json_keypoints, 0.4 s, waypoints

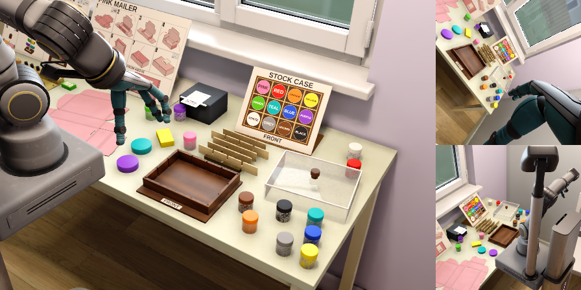R 71 -348 426, -6 -29 -96, 100 3 -7, 81, tips 13 -10 103, 18 89 104, 3 90 105. Base. Camera -404 -874 894, 64 50 -58, 62 -78 2
{"arm": {"points": [78.2, -314.0, 540.7, 21.2, -349.9, 429.4, 121.6, -346.7, 422.4], "thumb": [12.6, -10.3, 103.3], "index": [17.8, 89.0, 104.3], "middle": [3.4, 89.6, 105.3]}, "base": [0.0, 0.0, 0.000]}

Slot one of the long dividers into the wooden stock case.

{"arm": {"points": [164.1, -310.4, 498.2, 99.9, -353.7, 393.6, 199.1, -346.6, 378.2]}, "base": [0.1, 0.0, 0.000]}
